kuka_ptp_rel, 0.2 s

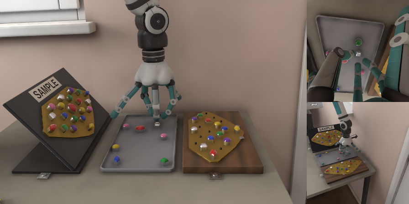R joints -28 58 95 1 27 78, 537 260 786, 0 0 -100, 64 -76 0, 24, tips 0 -20 147, 112 -36 130, 12 16 147, -12 16 146, -112 -37 129. Torso joints 758. Base. Camera 598 -587 1100, -8 95 -31, 100 6 -5

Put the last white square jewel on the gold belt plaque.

PTP_REL {A1 -0.02, A2 0.53, A3 -0.29, A4 0.00, A5 -0.24, A6 0.02}
GRIP(24.3)
